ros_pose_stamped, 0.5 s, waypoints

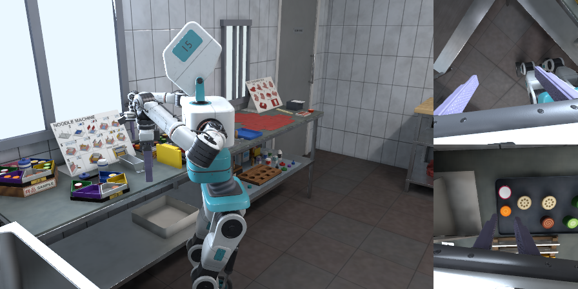R 401 -639 945, -1 1 -100, -86 -51 0, 38. L 300 320 1106, 0 0 -100, 0 -100 0, 128. Base. Camera 250 1572 1626, -15 -93 -32, -99 16 0
right_pose: {position: {x: 0.4008, y: -0.6386, z: 0.9451}, orientation: {x: -0.868, y: 0.497, z: 0.005, w: 0.003}}
right_gripper: {position: 0.0379}
left_pose: {position: {x: 0.3004, y: 0.3196, z: 1.1056}, orientation: {x: -1.000, y: 0.000, z: 0.000, w: 0.000}}
left_gripper: {position: 0.1280}
base: {forward: 0.0000, left: 0.0000, turn_left: 0.000}

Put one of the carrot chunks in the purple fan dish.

right_pose: {position: {x: 0.4029, y: -0.6385, z: 0.8921}, orientation: {x: -0.868, y: 0.497, z: -0.001, w: -0.002}}
left_pose: {position: {x: 0.3003, y: 0.3197, z: 1.1059}, orientation: {x: -1.000, y: 0.000, z: 0.000, w: 0.000}}
base: {forward: -0.0001, left: 0.0000, turn_left: 0.000}
